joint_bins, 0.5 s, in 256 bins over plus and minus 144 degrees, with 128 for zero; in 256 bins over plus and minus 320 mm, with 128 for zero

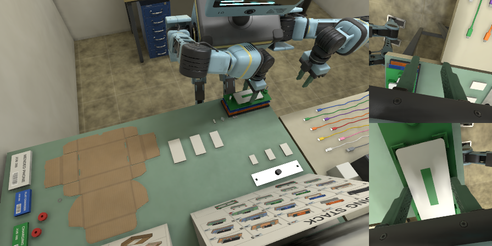R joints 146 2 -102 117 -71 70 10, 305 53 78, 0 0 -100, -99 -16 0, 63. L joints 144 65 -87 136 -65 100 -9, 338 262 172, 0 0 -100, 99 14 0, 36. Torso joints 365. Base. Camera 901 -342 867, -52 7 -85, 14 99 0

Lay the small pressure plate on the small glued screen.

128 128 128 128 128 128 128 182 128 128 128 128 128 128 128 84 128 128 128 128
